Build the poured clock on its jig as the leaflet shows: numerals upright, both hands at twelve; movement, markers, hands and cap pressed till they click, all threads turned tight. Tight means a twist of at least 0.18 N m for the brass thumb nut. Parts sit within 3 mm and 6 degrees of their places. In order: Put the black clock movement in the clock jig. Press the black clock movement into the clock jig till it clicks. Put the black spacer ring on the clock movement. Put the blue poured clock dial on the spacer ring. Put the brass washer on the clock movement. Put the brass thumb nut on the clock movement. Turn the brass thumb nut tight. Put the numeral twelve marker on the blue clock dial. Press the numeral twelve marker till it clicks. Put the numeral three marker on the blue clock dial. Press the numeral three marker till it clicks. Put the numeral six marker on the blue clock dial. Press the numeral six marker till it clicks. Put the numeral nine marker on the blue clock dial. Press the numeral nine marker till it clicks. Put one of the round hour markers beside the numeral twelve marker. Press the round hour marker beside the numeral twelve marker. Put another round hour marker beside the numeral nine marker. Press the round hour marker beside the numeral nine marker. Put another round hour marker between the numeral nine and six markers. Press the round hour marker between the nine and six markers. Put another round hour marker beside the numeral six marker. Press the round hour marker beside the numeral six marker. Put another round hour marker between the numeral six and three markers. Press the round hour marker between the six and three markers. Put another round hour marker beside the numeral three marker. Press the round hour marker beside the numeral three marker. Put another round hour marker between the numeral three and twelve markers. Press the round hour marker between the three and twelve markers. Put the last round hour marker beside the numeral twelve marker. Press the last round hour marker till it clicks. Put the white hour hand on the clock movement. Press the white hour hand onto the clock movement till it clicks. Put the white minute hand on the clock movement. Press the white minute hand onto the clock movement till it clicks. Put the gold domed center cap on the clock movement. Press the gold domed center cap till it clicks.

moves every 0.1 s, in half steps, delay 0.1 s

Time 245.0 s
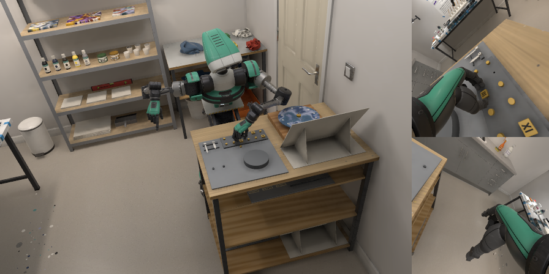C536 R400770661500600500486500401070t515488623i516602625m506544574r490540566l478539560e371764752 L517804650500600500598500518029t515475624i524432626m506431626r490460566l478461560e591777715

L500510500
L500508500
L500508500
L500508500
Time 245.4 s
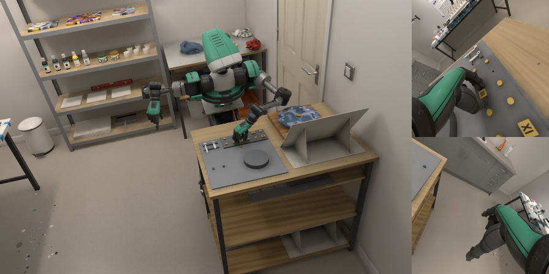C536 R400770661500600500486500401070t515488623i516602625m506544574r490540566l478539560e371764752 L517806650500600500598500518029t515475624i524432626m506431625r490460566l478461560e591778716

L500500500i500499500
hold
hold
hold
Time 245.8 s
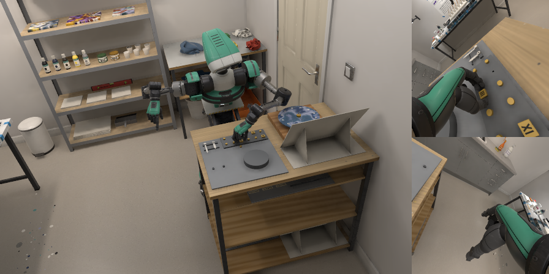C536 R400770661500600500486500401070t515488623i516602625m506544574r490540566l478539560e371764752 L517806650500600500598500518029t515475624i524431626m506431625r490460566l478461560e591778716

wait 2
Lt500498500i500504500m500503500
Lt500495500i500506500m500505500
Li500506500m500505500
Lt500496500i500507500m500505500
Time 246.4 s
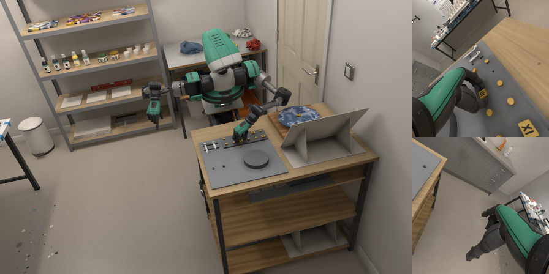C536 R399770661500600500486500401070t515488623i516602625m506544574r490540566l478539560e371764752 L517806650500600500598500518022t515472624i524435626m506435626r490460566l478461560e591778715

Lt500496500i500507500m500505500
L502500501t500501500i500502499m500506500
Lt500496499i499503499m500502499
Lt501491498i499505498m500503498r500499498l501499498
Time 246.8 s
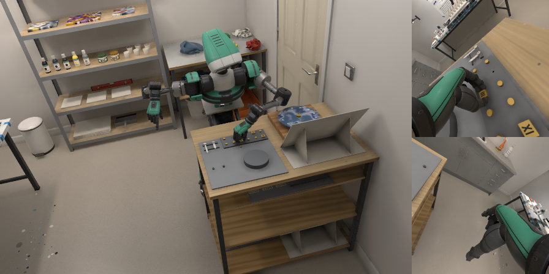C536 R399770661500600500486500401070t515488623i516602625m506544574r490540566l478539560e371764752 L517806650500600500598500518018t515472625i524439626m506439626r490460566l478461560e591778715

Lt502486496i499508498m500505497r500500497
Lr500500497l501499497
Lt501487496i499509497m500507497r500500497
Li498509497r500500497l501500498
